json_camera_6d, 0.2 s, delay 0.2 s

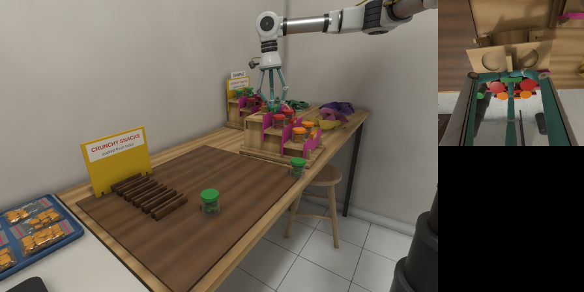R 209 -145 891, 13 95 28, 95 -21 24, 5, tips 0 -7 197, 5 -1 196, -13 7 199. Base. Camera 370, -6 -93 -36
{"arm": {"position": [0.209, -0.145, 0.891], "rotation": [-0.285, -0.237, 0.929, 0.949, -0.206, 0.239], "gripper": 0.005, "thumb": [0.000, -0.007, 0.197], "index": [0.005, -0.001, 0.196], "middle": [-0.013, 0.007, 0.199]}, "base": [0.000, 0.000, 0.000]}

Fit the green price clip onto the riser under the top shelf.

{"arm": {"position": [0.210, -0.150, 0.889], "rotation": [-0.285, -0.237, 0.929, 0.948, -0.209, 0.238], "gripper": 0.014, "thumb": [0.001, 0.009, 0.191], "index": [-0.014, -0.008, 0.187], "middle": [0.009, -0.012, 0.189]}, "base": [0.000, 0.000, 0.000]}
